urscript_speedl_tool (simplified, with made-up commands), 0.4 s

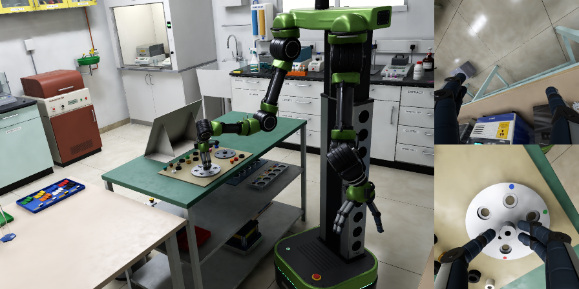R -138 806 1739, 0 100 0, 30 0 -95, 36, tips 0 -27 145, 12 26 146, -12 26 146. L 385 722 983, -12 93 -35, 97 19 16, 126, tips 0 75 145, 12 -74 147, -12 -74 147. Base. Camera 848, -4 37 93, 100 9 0

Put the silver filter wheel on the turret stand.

right: speedl(in_tool([-0.001, 0.000, 0.002, 0.00, 0.00, 0.00]), a=5)
right: rq_move(243)
right: set_thumb([0.000, 0.039, -0.012])
right: set_index([0.000, -0.031, -0.008])
right: set_middle([0.000, -0.030, -0.008])
left: speedl(in_tool([0.000, 0.000, 0.000, 0.00, 0.00, 0.00]), a=5)
left: rq_move(0)
left: set_thumb([0.000, 0.000, 0.000])
left: set_index([0.000, 0.000, 0.000])
left: set_middle([0.000, 0.000, 0.000])
set_base([0.000, 0.000, 0.000])
